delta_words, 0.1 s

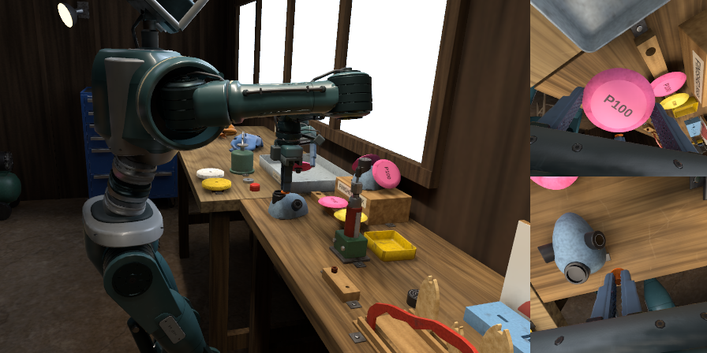R 72 355 1081, 0 100 -1, 26 -1 -96, 9. L 123 351 1297, 2 84 -54, 86 -29 -42, 89. Base. Camera 466, 1 29 96, 100 -4 0

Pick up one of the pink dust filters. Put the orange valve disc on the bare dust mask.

R left 10 up 6 away 49 ccw 1 close 2 L left 16 up 8 away 3 tipnear 8 ccw 4 tipleft 1 close 10 B500500500
